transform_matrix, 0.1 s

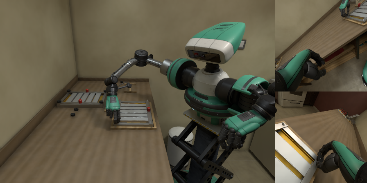R 493 -235 48, 0 -1 -100, 32 95 -1, 19, tips 16 30 124, 24 62 125, 6 64 126, -10 40 61, -21 39 55. L 327 310 194, -1 0 -100, -88 48 1, 16, tips 15 -31 125, 23 -61 126, 7 -62 126, -10 -40 66, -21 -39 59. Base. Camera 844 551 573, -49 -79 -38, -86 52 3
right matrix: -0.947 0.321 -0.004 0.493 0.321 0.947 -0.011 -0.235 0.001 -0.011 -1.000 0.048; gripper: 0.019; thumb: 0.016 0.030 0.124; index: 0.024 0.062 0.125; middle: 0.006 0.064 0.126; ring: -0.010 0.040 0.061; little: -0.021 0.039 0.055
left matrix: -0.477 -0.879 -0.011 0.327 -0.879 0.477 -0.001 0.310 0.006 0.009 -1.000 0.194; gripper: 0.016; thumb: 0.015 -0.031 0.125; index: 0.023 -0.061 0.126; middle: 0.007 -0.062 0.126; ring: -0.010 -0.040 0.066; little: -0.021 -0.039 0.059
base: 0.000 0.000 0.000

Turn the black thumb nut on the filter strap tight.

right matrix: -0.758 0.652 0.003 0.494 0.652 0.758 -0.004 -0.235 -0.005 -0.001 -1.000 0.050; gripper: 0.004; thumb: 0.016 0.044 0.120; index: 0.023 0.056 0.123; middle: 0.006 0.053 0.122; ring: -0.010 0.040 0.058; little: -0.021 0.040 0.054
left matrix: -0.477 -0.879 -0.011 0.327 -0.879 0.477 0.000 0.310 0.005 0.009 -1.000 0.194; little: -0.021 -0.039 0.058
